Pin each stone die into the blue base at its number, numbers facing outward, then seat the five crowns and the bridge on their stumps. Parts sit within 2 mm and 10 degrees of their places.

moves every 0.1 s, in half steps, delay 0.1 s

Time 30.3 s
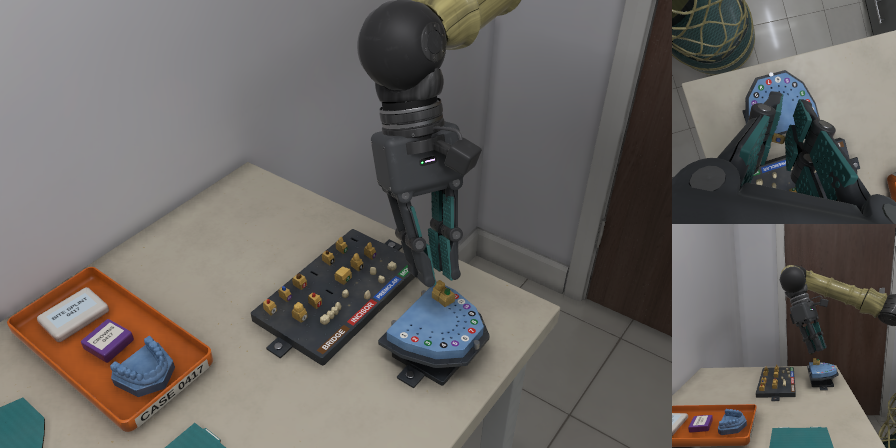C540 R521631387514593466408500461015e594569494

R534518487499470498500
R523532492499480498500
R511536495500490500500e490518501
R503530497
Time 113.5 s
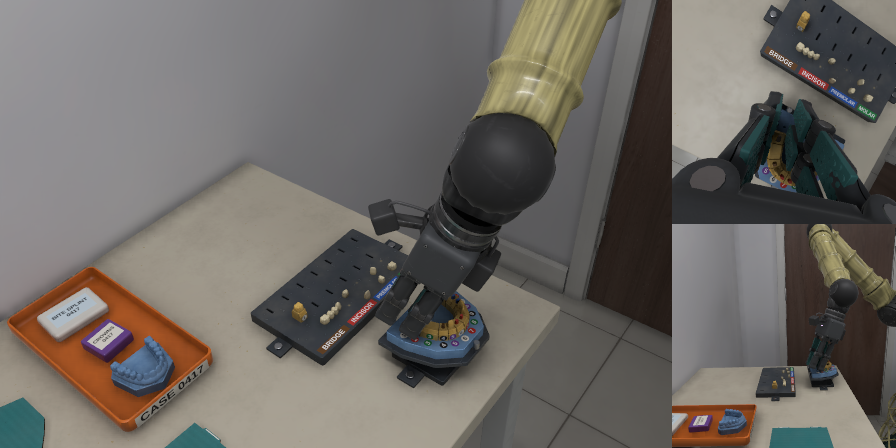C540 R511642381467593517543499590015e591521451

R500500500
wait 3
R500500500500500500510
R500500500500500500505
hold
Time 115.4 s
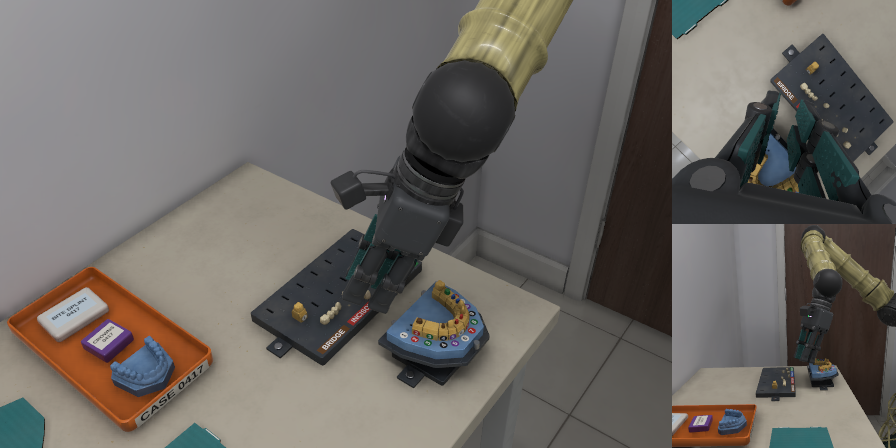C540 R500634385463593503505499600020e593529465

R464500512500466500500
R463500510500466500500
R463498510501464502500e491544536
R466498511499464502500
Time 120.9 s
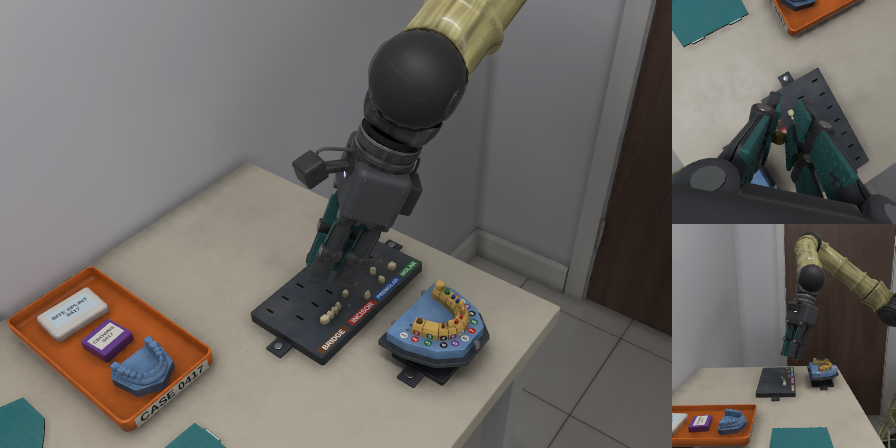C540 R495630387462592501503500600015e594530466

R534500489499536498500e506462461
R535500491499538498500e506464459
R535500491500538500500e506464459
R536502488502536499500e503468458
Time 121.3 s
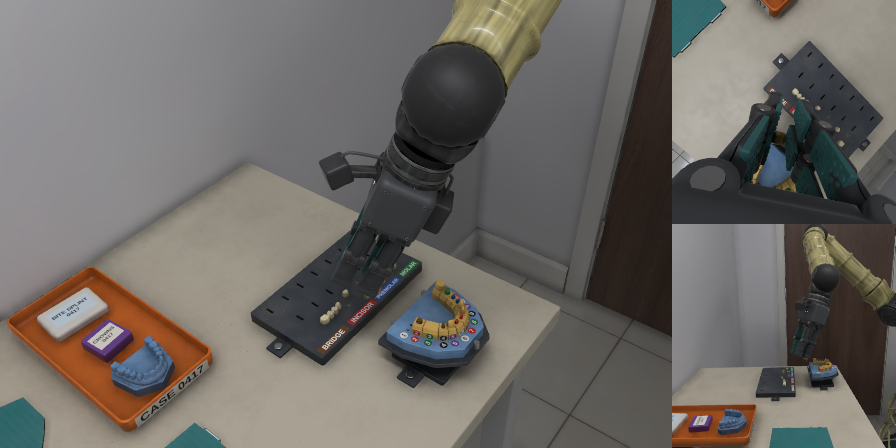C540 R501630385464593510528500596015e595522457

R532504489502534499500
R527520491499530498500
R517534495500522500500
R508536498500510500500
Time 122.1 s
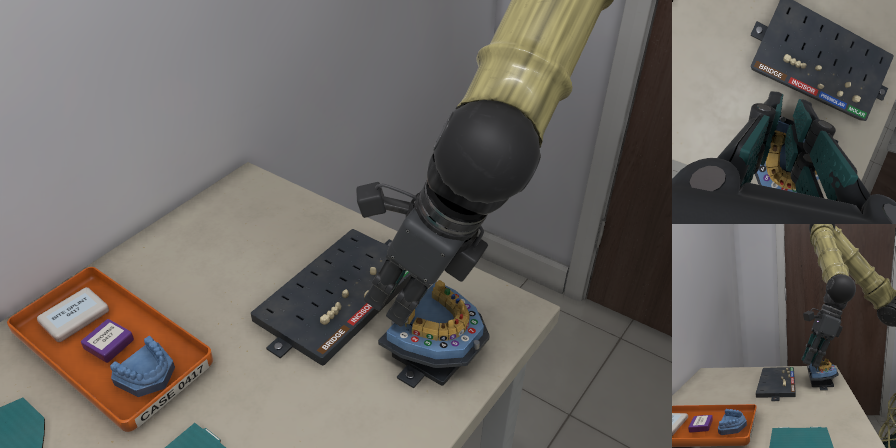C540 R508638383468593520552500585015e592518448

hold
hold
R502500499500502500500
R503502497
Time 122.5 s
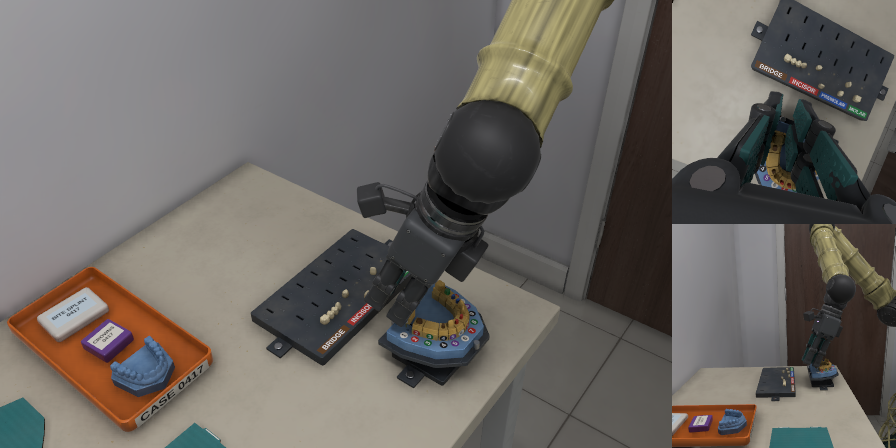C540 R509638383468593520552500585015e592518448

hold
R500504500
R500504500
R502506499
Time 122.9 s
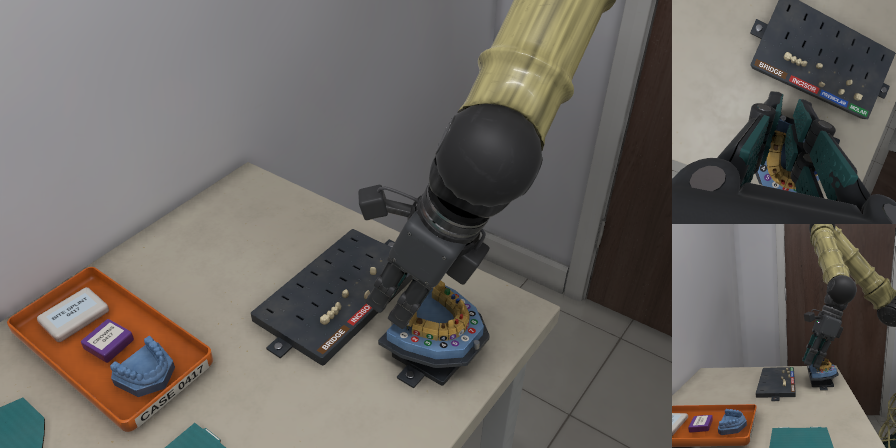C540 R509639383468592520553500585015e591518448

R501506498
R499508498
R500510500
R500510500
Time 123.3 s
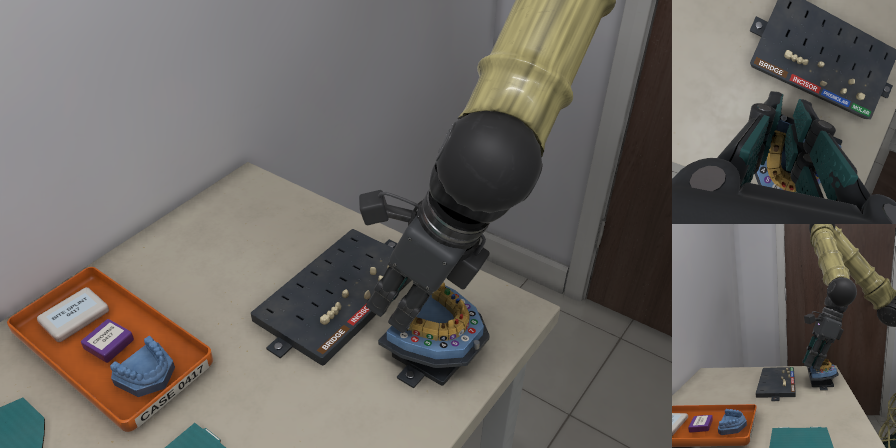C540 R509641383468592520553500585015e590518447

R499506498
R499502498
hold
hold
R500502500500500500510
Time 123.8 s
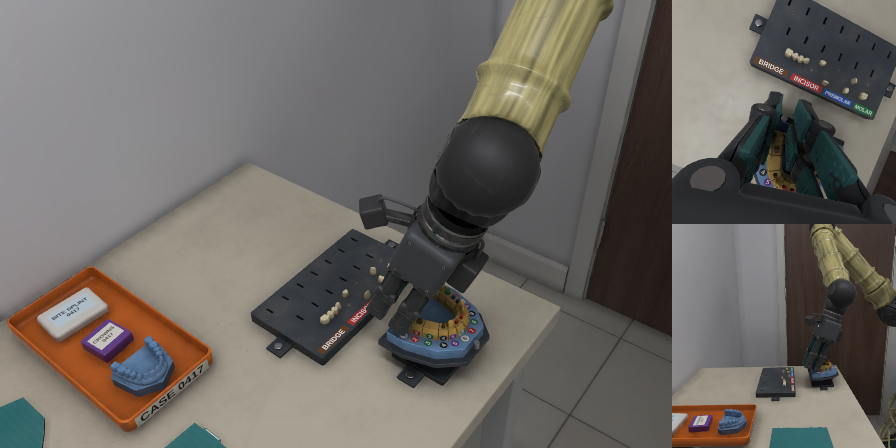C540 R509642383468592520553500585015e590518447

R500502500500500500505
hold
hold
R501492498
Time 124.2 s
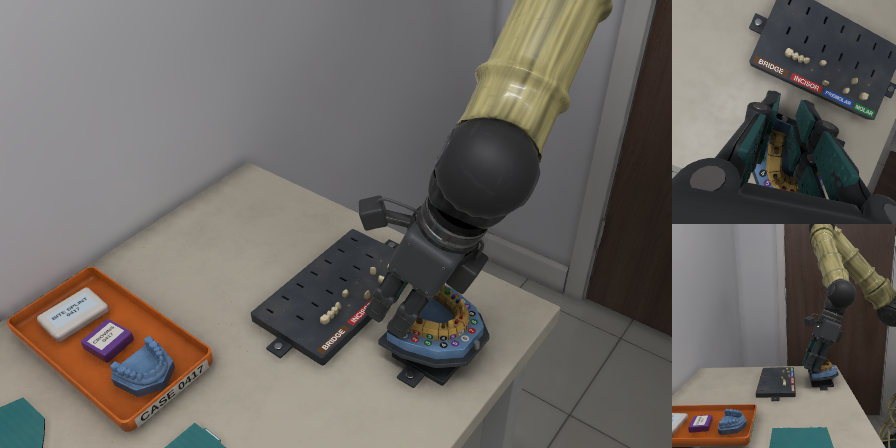C540 R509642383468593520553500585020e590518447

R501480498
R498468507501496502500e519496518
R494460518501490502500e530500534
R489466538501484504500e536508550
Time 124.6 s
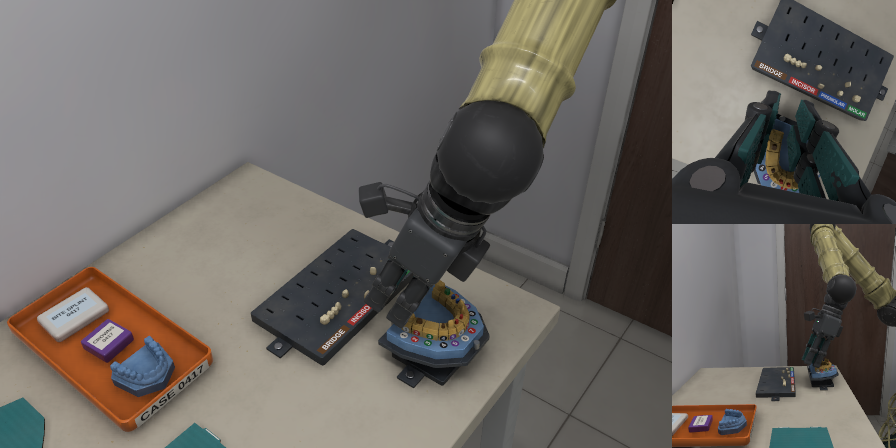C540 R508635386466592519548500588020e594518450

R484484558502476506500e539522568
R480496572502470508500e540534581
R479500576502468508500e543540584
R480504572502468508500e540546581
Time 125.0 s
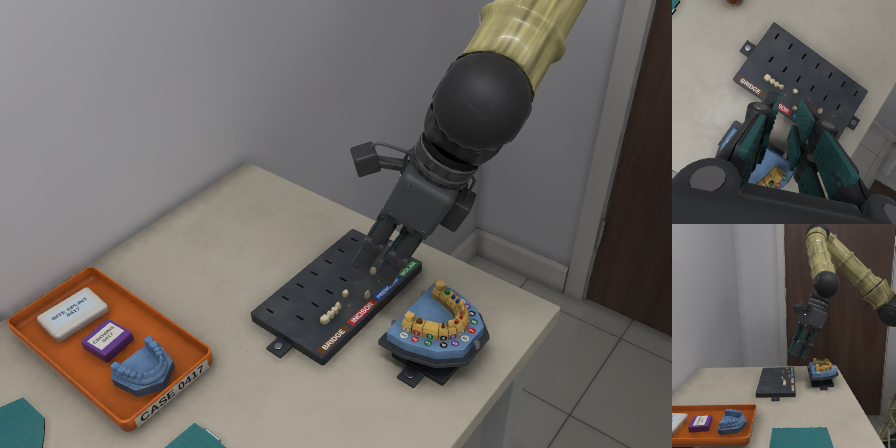C540 R504634399459590512530501595020e603524467

R480514567504468509500e536550575
R484530556504470509500e525550564
R488552542502474508500e509550551
R493558527502480506500e497542534
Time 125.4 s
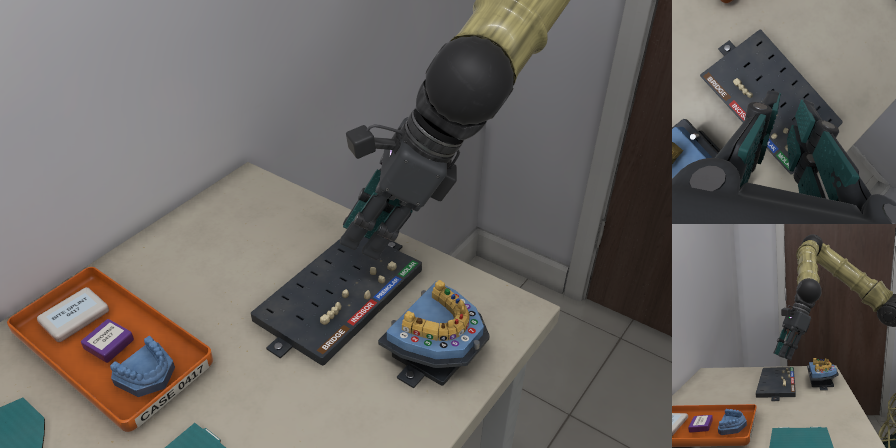C540 R501641412452587503508500600020e608536482

R497546511501488502500e491528519
R501528502e491514506
hold
R501502498501500502500
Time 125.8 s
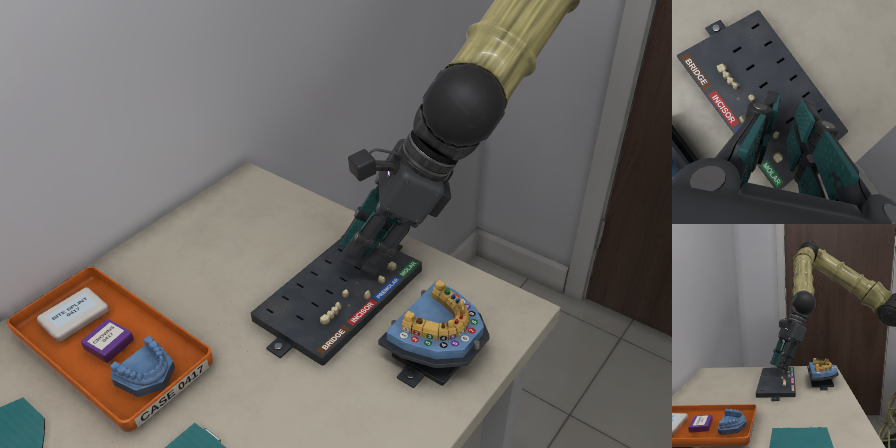C540 R500648414451587501502500600020e607540484

R500498500
hold
R499502498500500500491
R499510498500502500500
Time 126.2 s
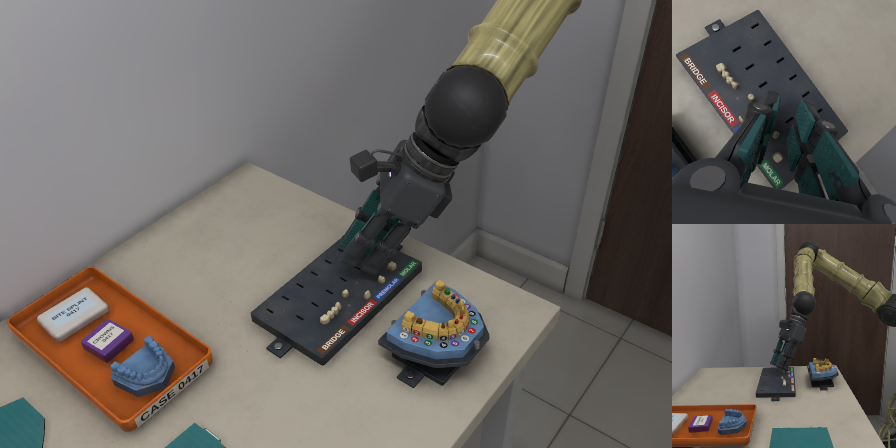C540 R500648414450587501502500600019e607540484

R499516498
R499516498
R500510500
R500504500
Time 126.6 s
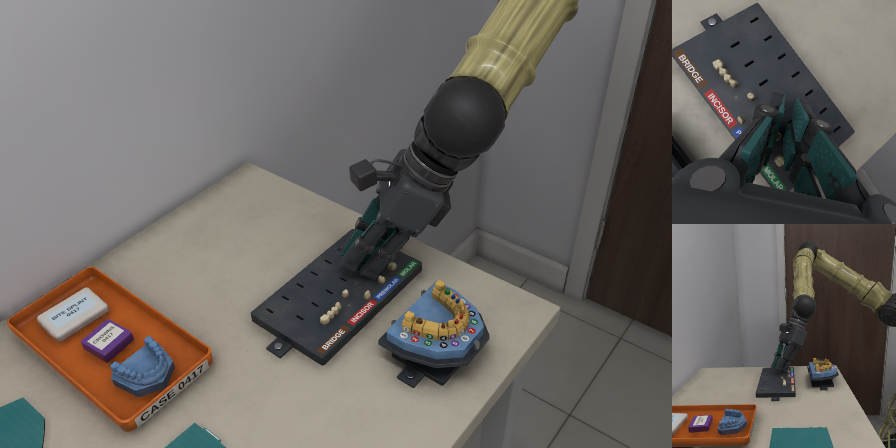C540 R500651413450587501503500600011e605540484

hold
hold
R500498500502500499495
hold
R501500498
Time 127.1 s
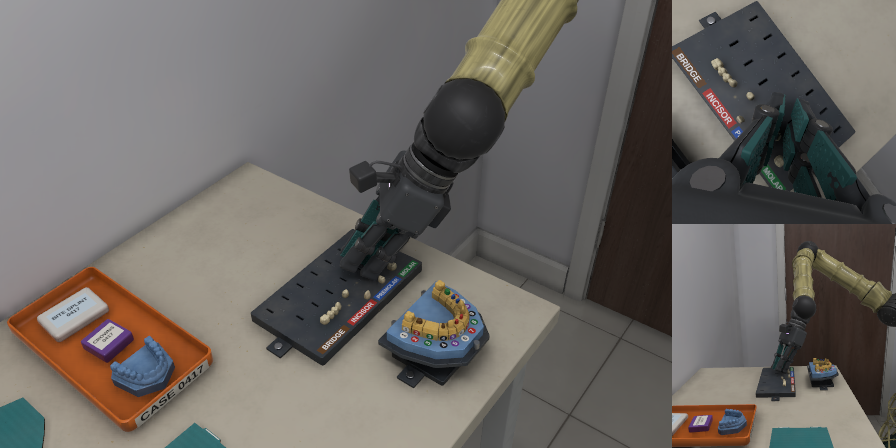C540 R500651414450587502503499600006e605540483

hold
R500500500500500500497
hold
hold
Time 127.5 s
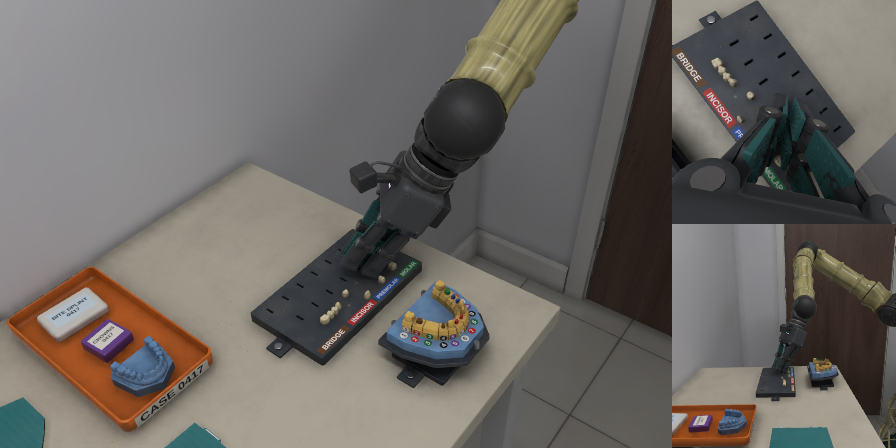C540 R500651414450587502503499600006e605540483

hold
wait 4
R499486498
R501468498500496500500
R508452490500486500500e531496515
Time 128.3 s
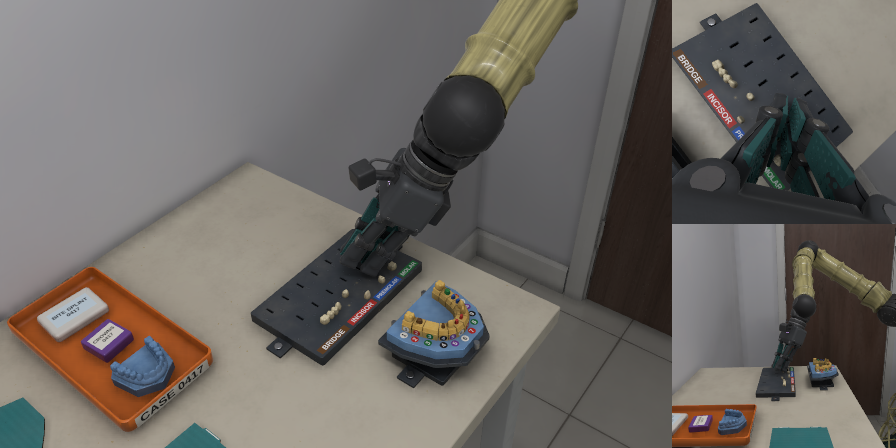C540 R500648413450587501502499600006e606539483

R512446482500476500500
R514448476500468500500
R517452471500466500500
R522462467500466500500
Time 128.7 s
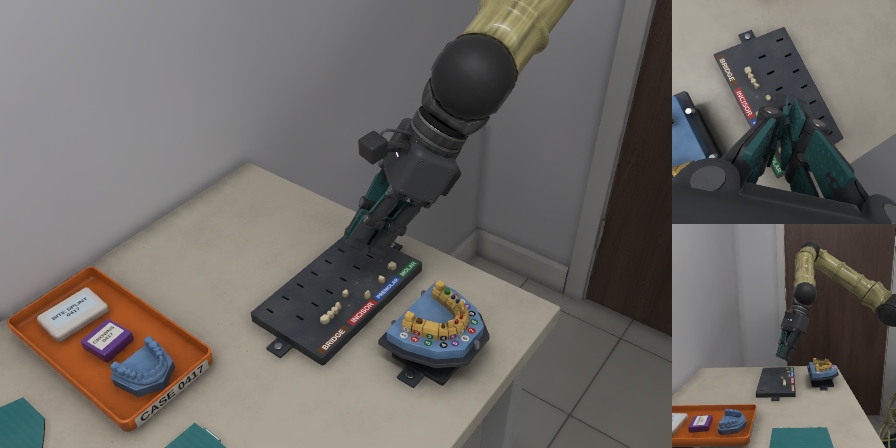C540 R504636408451587489477499597006e614539487

R525474462498464501500e519524526
R528484457498464501500e510528524
R530492457500466500500e503526520
R531498454500466500500
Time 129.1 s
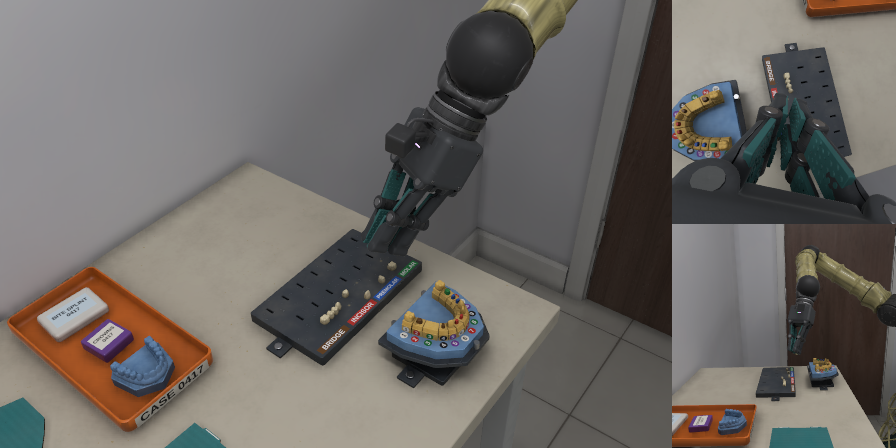C540 R509633400455586478455499589006e617544492

R533500454500464500500
R533500454500464500500
R533498454498464501500
R533500454498466501500
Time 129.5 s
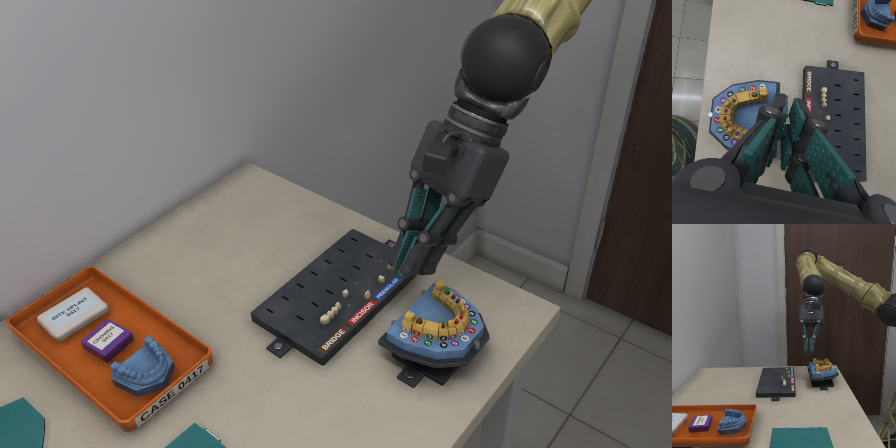C540 R517633390462586467433499574006e616548494

R532500456500466500500
R530498457500466500500
R529502459499470498500e481524507
R521510472499480498500e483522505
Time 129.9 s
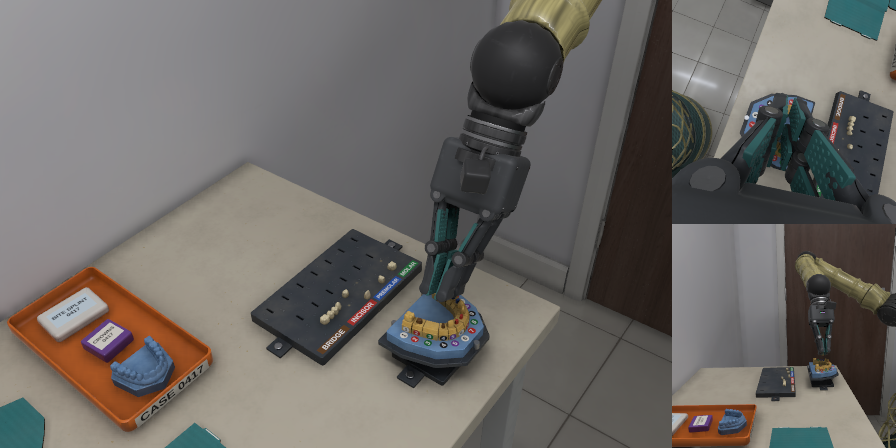C540 R523633380472586459417499555006e612552495

R511518487498488501500e490512501
R504512493498494501500e494506502
hold
R500500500
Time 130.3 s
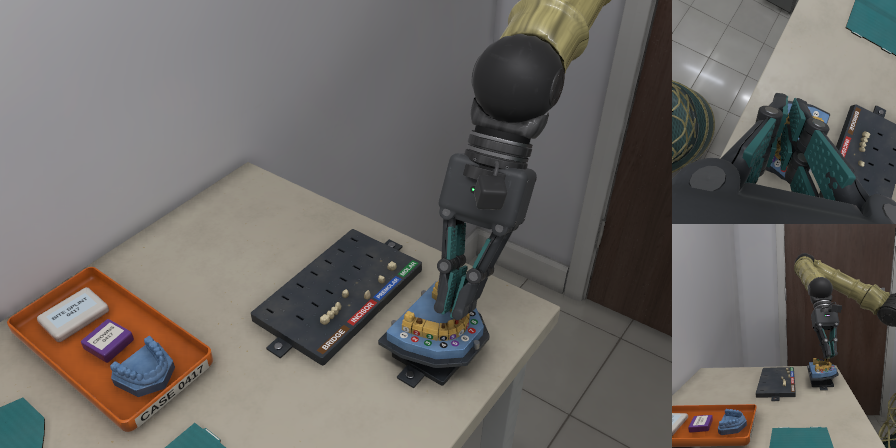C540 R525635378474586456414500550006e611553495

hold
hold
R501502496
R500506494502502499500
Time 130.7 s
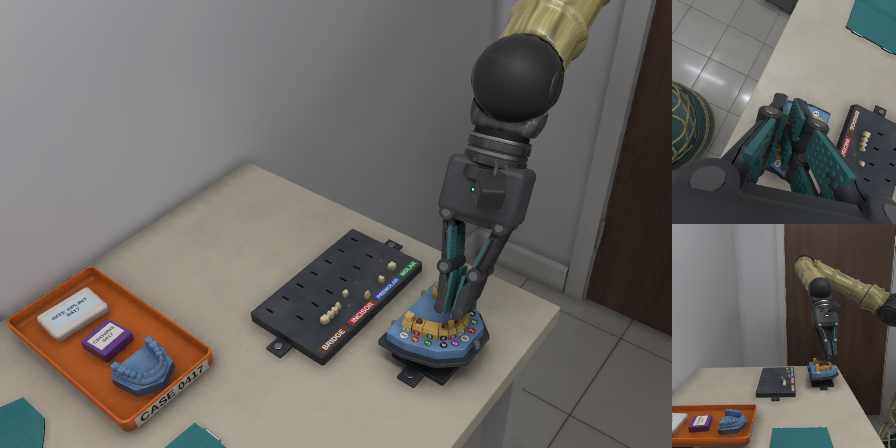C540 R525635378474586456414500551006e611553495

R501508496
R501506498
R500506500
R500504500
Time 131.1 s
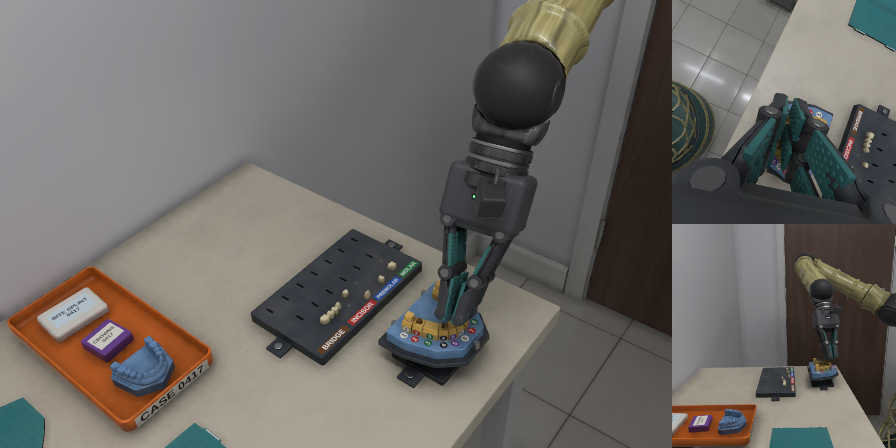C540 R525637378474587457414499551006e610552494

hold
R501502498
R500502500
R500502500
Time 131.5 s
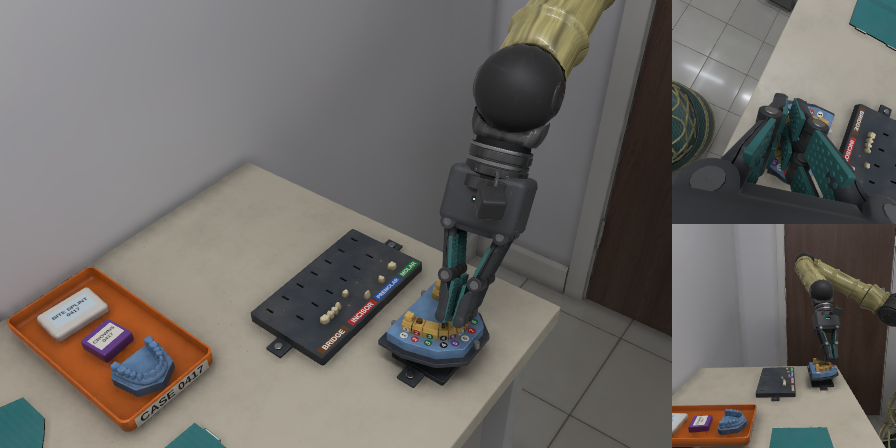C540 R525638378474587457414499551006e609553494

hold
hold
hold
R500502500
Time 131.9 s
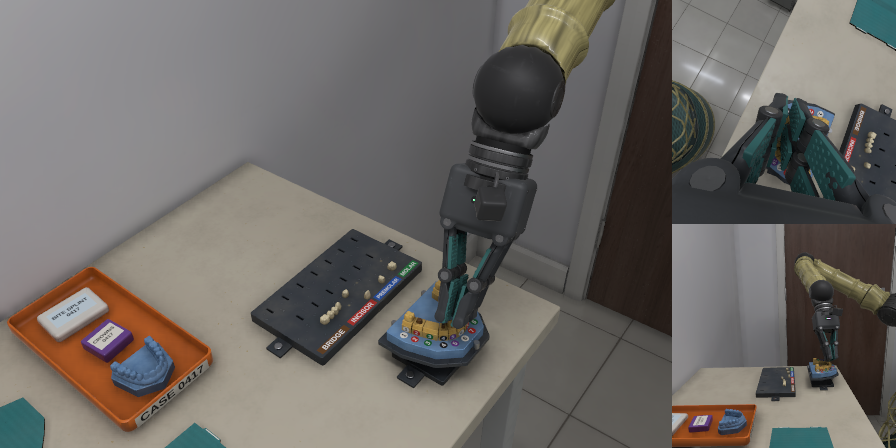C540 R525638378474587457414499551006e609553494

hold
R499504498
R499504498
hold
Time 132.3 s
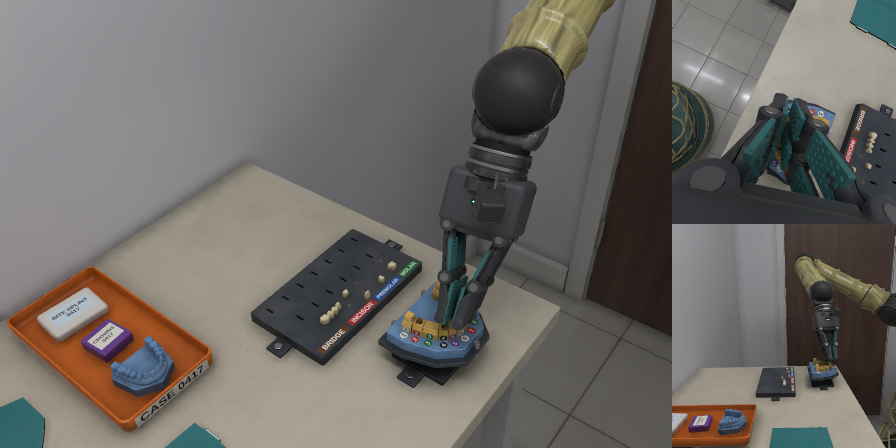C540 R525638378474586457414499551006e609553494

hold
R500502500500500500508
hold
hold
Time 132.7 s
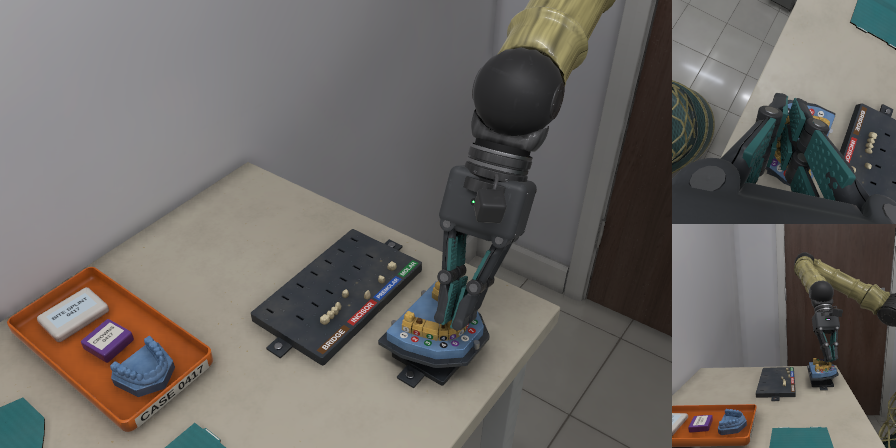C540 R525639378474586457414499551013e609553494

hold
R499490498
R498474501
R477470508503502497500
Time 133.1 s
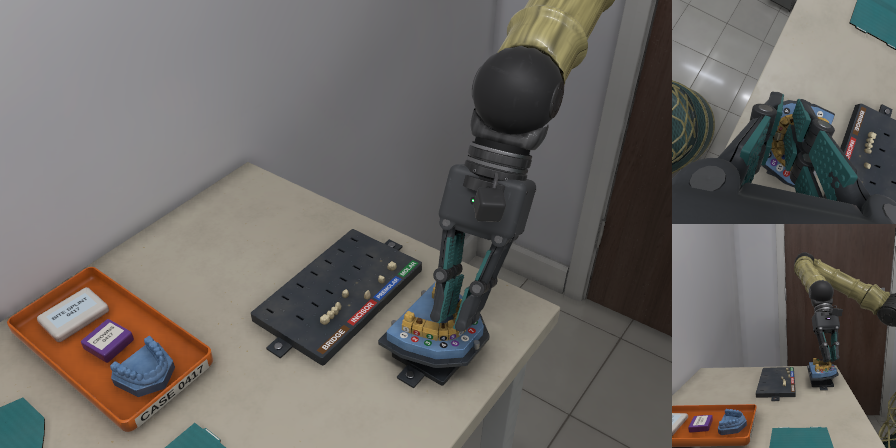C540 R525636378474587457414499551014e610552494

R444482521509506494500e474488480
R417496530513508493500
R406502535513510493500
R404504538512510491500
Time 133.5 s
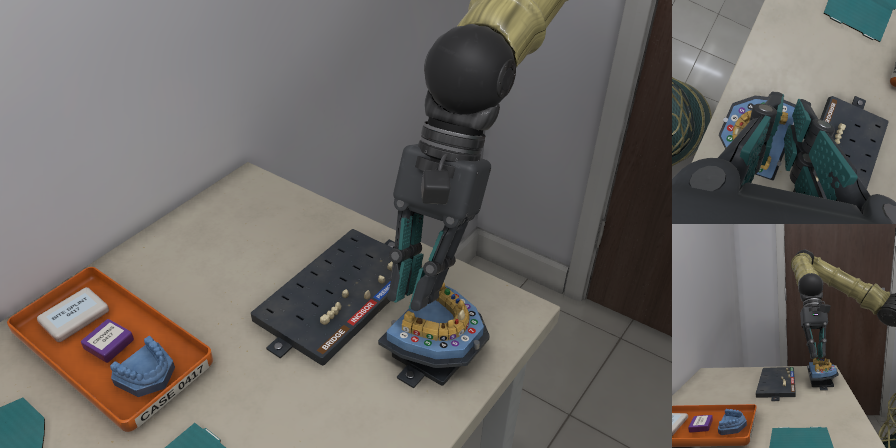C540 R509634385477591465417500556014e602549488

R404508538512510491500e444492459
R414528533513510493500e444498461
R434554526511510495500e447502462
R458562515509508496500e455506470
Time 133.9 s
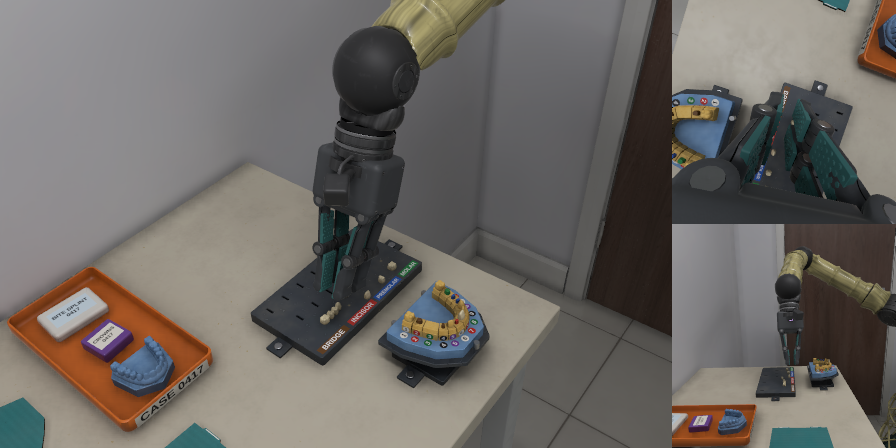C540 R491641392481595474421501562014e590548479

R479554508506504498500e470508481
R494534502504502501500e485504491
R500514500e495502497
Re500498500
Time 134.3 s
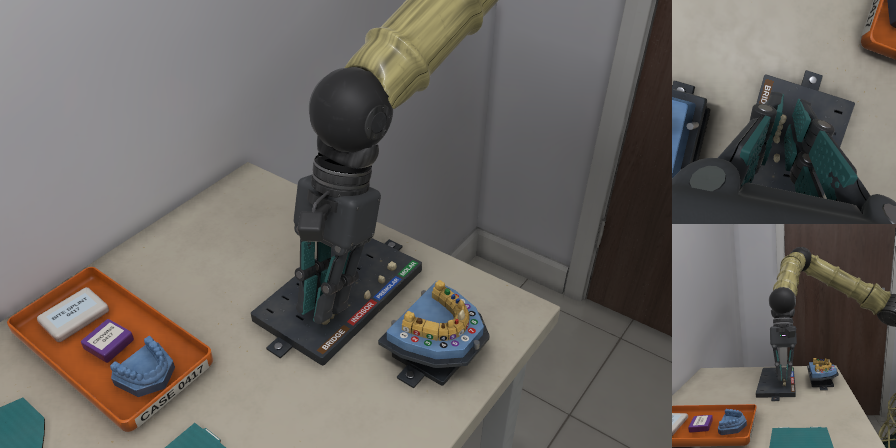C540 R488649393481596478423500563014e585550477

hold
hold
R500508500
R500516500
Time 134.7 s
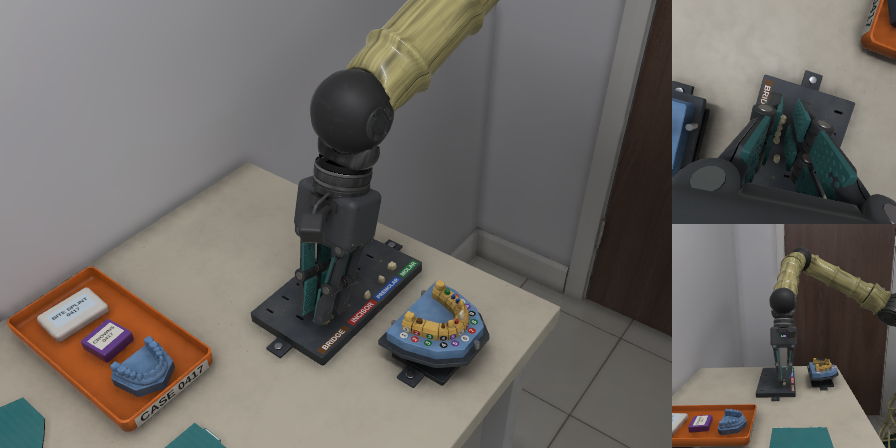C540 R488649393481596478423499563014e585550477

R502518499
R502514499
R500508500
hold
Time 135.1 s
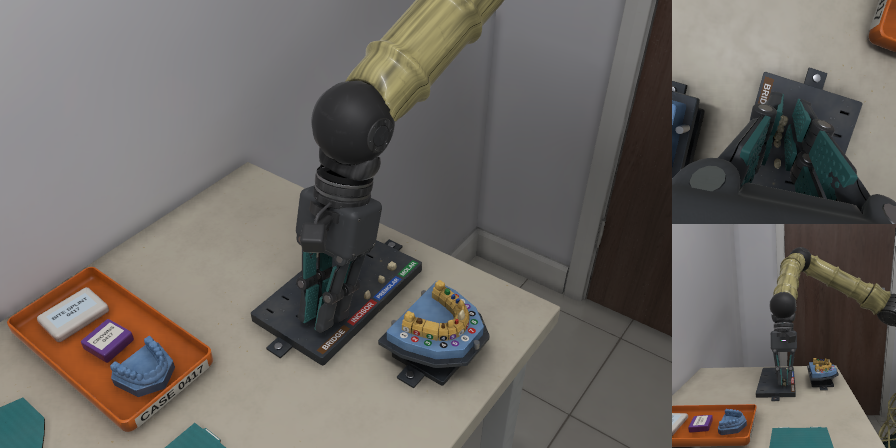C540 R488652393481596478422499563014e584550477

R499500498
hold
R499500498500500500494
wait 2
R502500499500500500497
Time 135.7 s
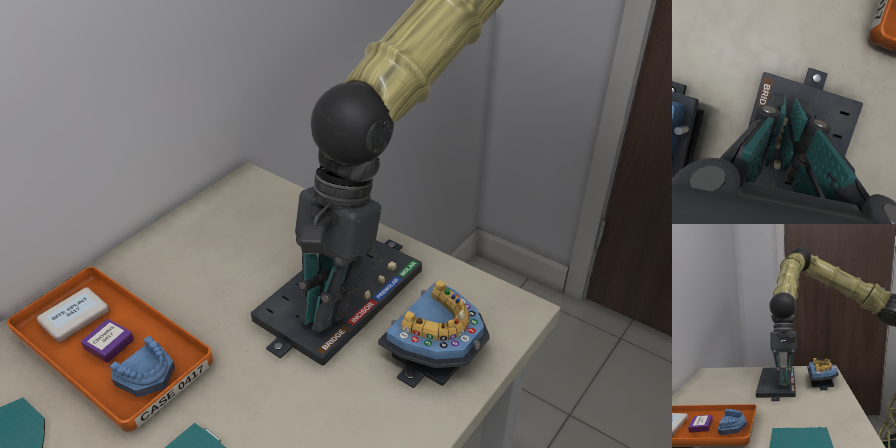C540 R488652393482596478423500563009e584550476

hold
R500500500
hold
hold
hold
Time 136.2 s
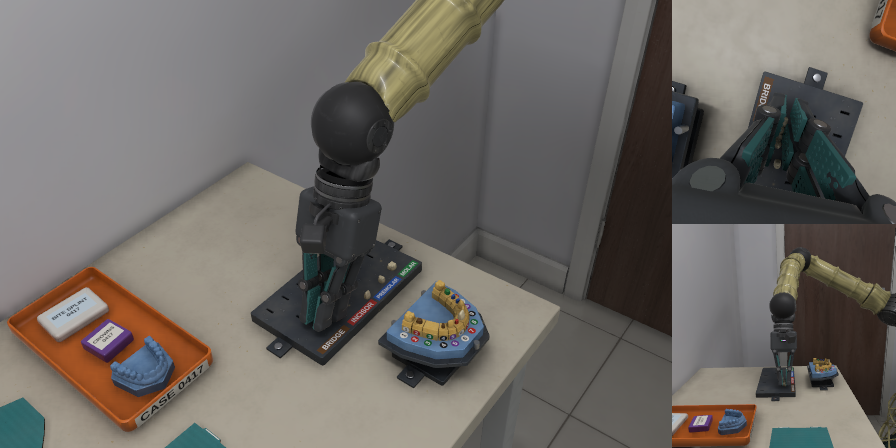C540 R488652393482596478423500563008e584550477

R501484498500502500500
R501468498500506500500
R505456497500516500500
R511454493500526500500e522464488
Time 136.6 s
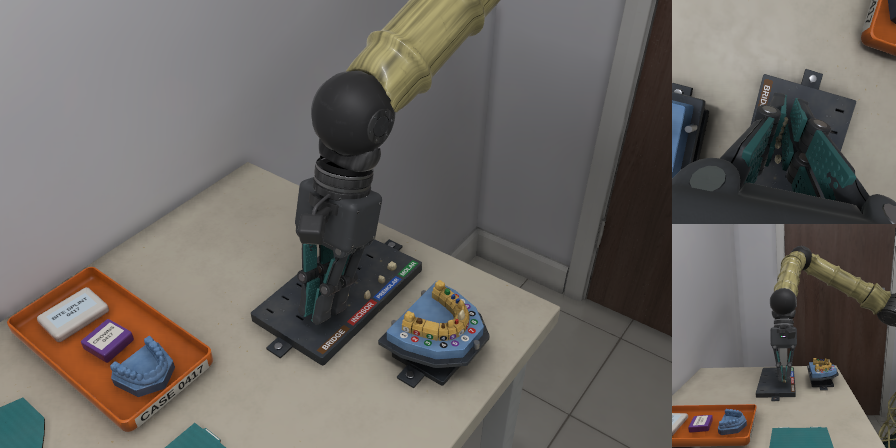C540 R488647393480596479427500568008e586547476

R514454492500532500500e523458484
R514456492500536500500e523450477
R518462489500536500500e521448472
R521472486500536500500e520448466
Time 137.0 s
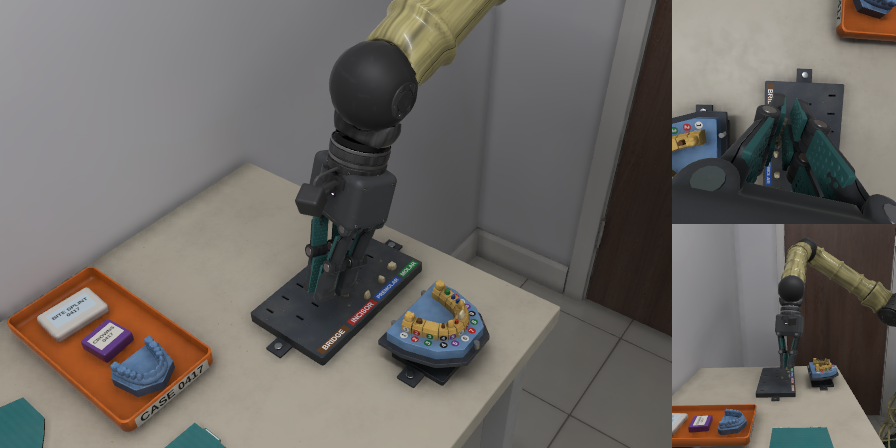C540 R492637391475596485446500584008e592536471

R524480488502536499500e519450464
R527486485502536499500
R529492484500536500500
R531496484500536500500
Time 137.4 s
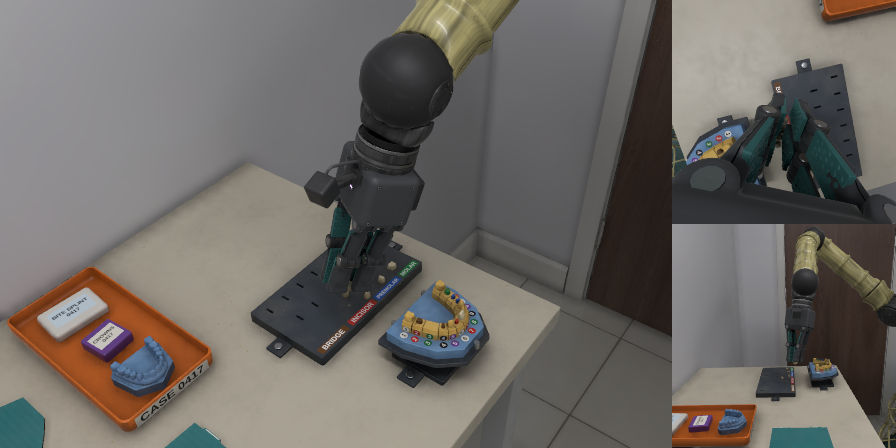C540 R497634388472596493472499596008e596525462

R533498483500536500500
R532498481500536500500e513454447
R534500481502536499500e510458446
R535500483501536498500e511458441
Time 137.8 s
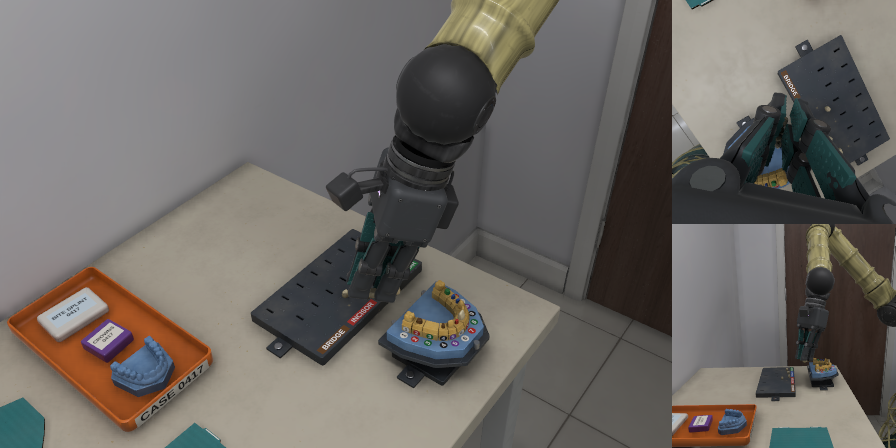C540 R505634384470596501499499600008e599515450

R533498483499536498500e513458441
R533498483500536500500e513460441
R535500483500536500500e513464441
R531502484500532500500e512470443
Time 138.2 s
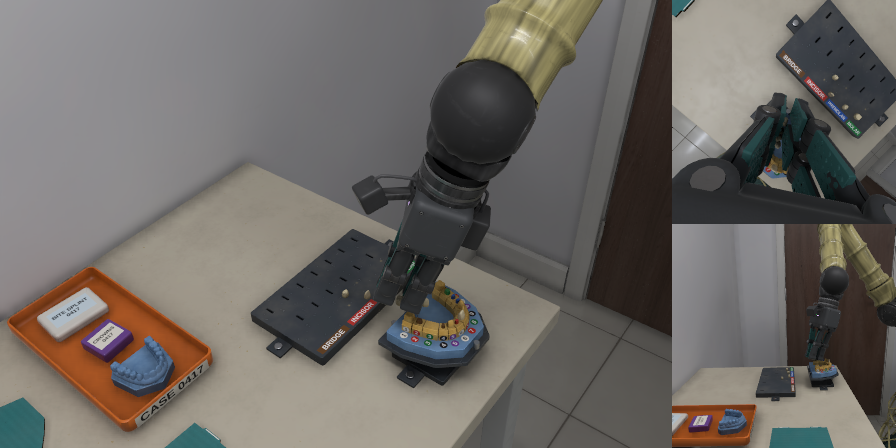C540 R512634381472596509527499596008e602506437

R522510488500522500500e503482458
R511516495500512500500
R504514499
hold
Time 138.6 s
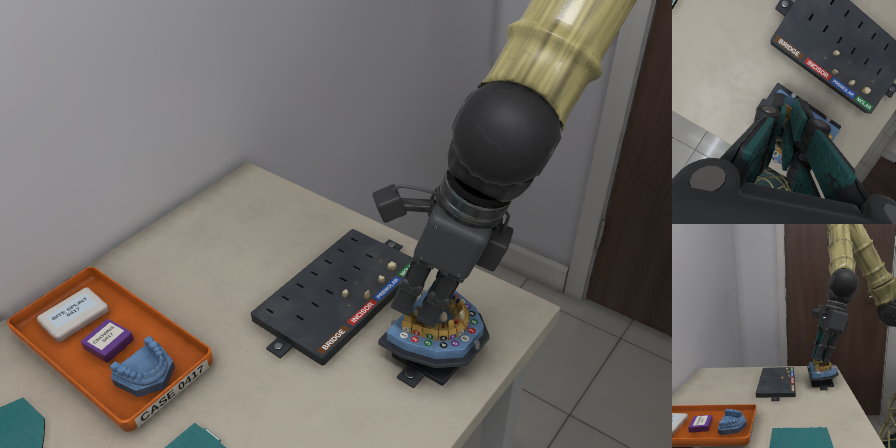C540 R515636379473595512537499593008e602503430

hold
hold
R499502502
R499504502
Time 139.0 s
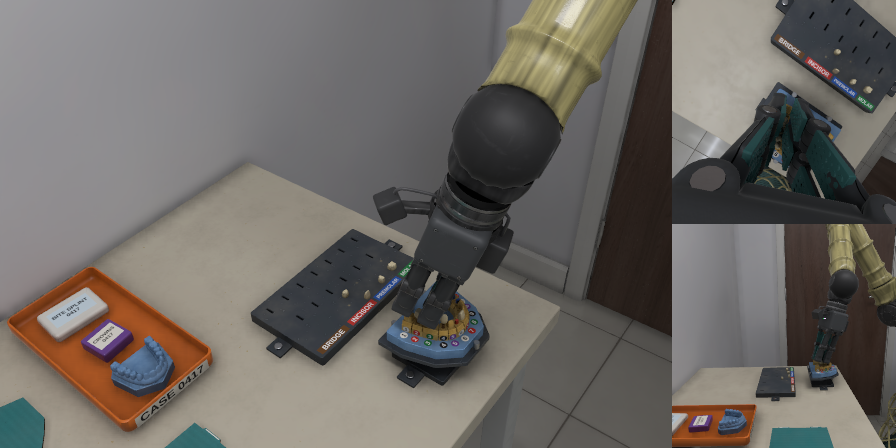C540 R515637379473596512537499593008e602503430

R501504502
R500506500
hold
R500502500
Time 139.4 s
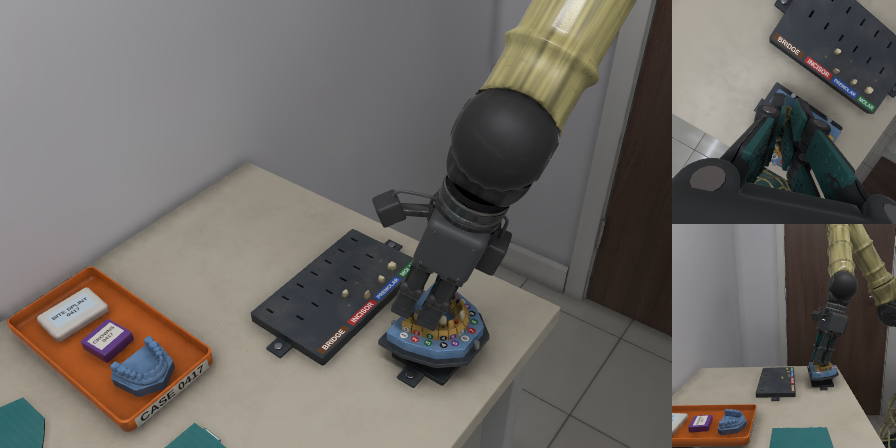C540 R515638380473596512537499593008e601504430

R500502500
hold
R499502498
R502502499
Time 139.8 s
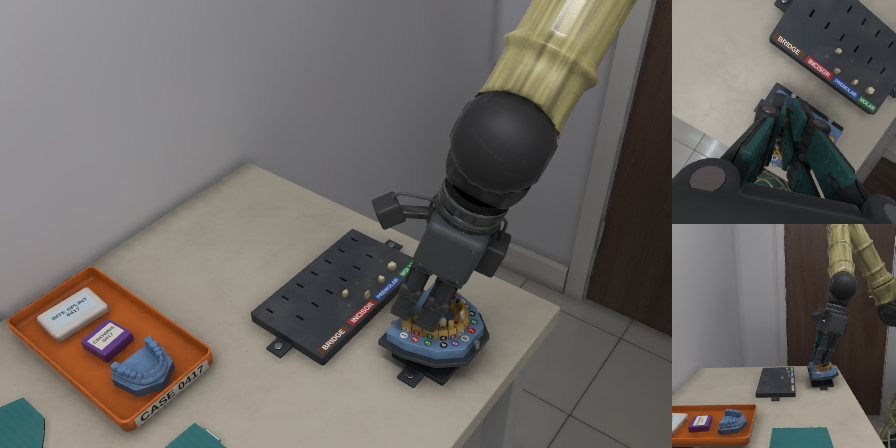C540 R515638379473596512537499593008e601504430

hold
R500500500
hold
hold
hold
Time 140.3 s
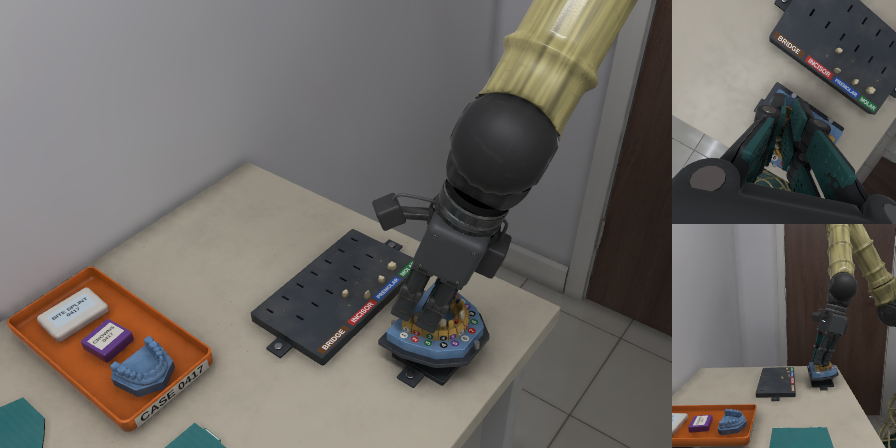C540 R515639380473596512537499593008e601504429

hold
R500502500
R500504500
R500504500
